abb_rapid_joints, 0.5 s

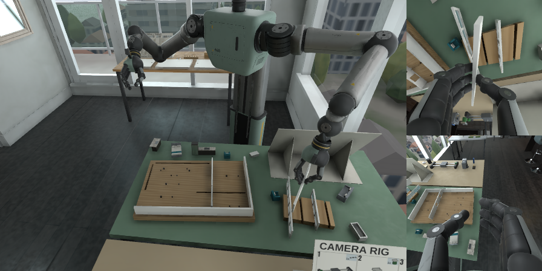R joints 9 54 16 129 -74 -4 168, 522 -247 417, 61 60 -53, 70 -71 0, 19, tips 0 -19 145, 23 18 147, 0 18 147, -23 17 147. L joints 69 106 -97 114 -49 -4 14, 335 546 178, 24 -6 -97, -14 99 -9, 0, tips 0 10 144, 23 -8 146, 0 -8 147, -23 -8 146. Torso joints 925. Base. Camera 1057 698 868, -59 -55 -59, -67 74 -3
T_ROB_R: MoveAbsJ [9.4,54.5,16.2,129.1,-73.8,-3.6,168.3], vmax, fine, tool0;
T_ROB_R: g_MoveTo 18.6;
T_ROB_R: Set_thumb [0.0,-18.8,144.8];
T_ROB_R: Set_index [23.0,17.8,146.9];
T_ROB_R: Set_middle [0.0,17.5,146.6];
T_ROB_R: Set_ring [-23.0,17.2,146.5];
T_ROB_L: MoveAbsJ [68.9,105.7,-96.6,114.2,-48.8,-3.8,14.1], vmax, fine, tool0;
T_ROB_L: g_MoveTo 0.0;
T_ROB_L: Set_thumb [0.0,9.5,144.1];
T_ROB_L: Set_index [23.0,-7.7,146.3];
T_ROB_L: Set_middle [0.0,-7.7,146.6];
T_ROB_L: Set_ring [-23.0,-8.0,146.3];
Set_torso [924.8];
Set_base [0.0,0.0,0.0];

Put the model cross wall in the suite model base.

T_ROB_R: MoveAbsJ [8.2,53.9,16.5,129.0,-73.4,-4.0,167.1], vmax, fine, tool0;
T_ROB_R: Set_index [23.0,18.0,146.9];
T_ROB_R: Set_middle [0.0,17.6,146.5];
T_ROB_R: Set_ring [-23.0,16.7,146.5];
T_ROB_L: MoveAbsJ [70.1,88.8,-87.5,114.1,-65.3,-1.7,12.3], vmax, fine, tool0;
T_ROB_L: Set_thumb [0.0,-17.0,127.4];
T_ROB_L: Set_index [23.0,7.7,138.8];
T_ROB_L: Set_middle [0.0,8.0,139.0];
T_ROB_L: Set_ring [-23.0,6.7,139.5];
Set_torso [931.9];
Set_base [0.0,-0.1,0.0];
